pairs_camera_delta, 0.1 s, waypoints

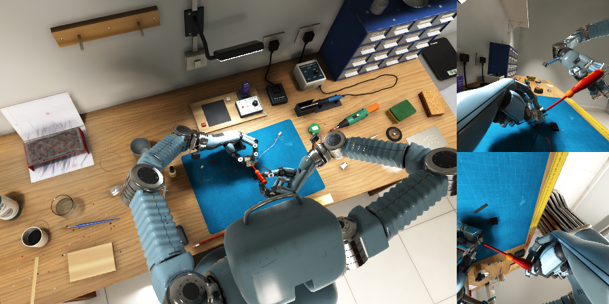R 114 89 1095, -98 -20 -4, -20 94 28, 15, tips 16 72 126, 25 103 127, 7 104 127, -10 65 57, -22 62 51. L 66 20 1219, 46 79 42, -85 52 -6, 16, tips 15 -73 127, 27 -104 128, 8 -106 127, -9 -64 58, -22 -62 51. Camera 1187, 8 -36 -93

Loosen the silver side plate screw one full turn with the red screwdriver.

R: position x=-1 y=-1 z=+2 rotation rx=-2.2 ry=-2.9 rz=+8.4 grip=-14 thumb thumb_x=+2 thumb_y=+13 thumb_z=-5 index index_x=-1 index_y=-9 index_z=-2 middle middle_x=+0 middle_y=-9 middle_z=-2 ring ring_x=+0 ring_y=+0 ring_z=+1 little little_x=+1 little_y=+0 little_z=+0 | L: position x=+0 y=+2 z=+3 rotation rx=+0.6 ry=-0.6 rz=-0.2 grip=-14 thumb thumb_x=+3 thumb_y=-16 thumb_z=-6 index index_x=-2 index_y=+10 index_z=-2 middle middle_x=-1 middle_y=+11 middle_z=-2 ring ring_x=+0 ring_y=+0 ring_z=+0 little little_x=+1 little_y=+0 little_z=+0
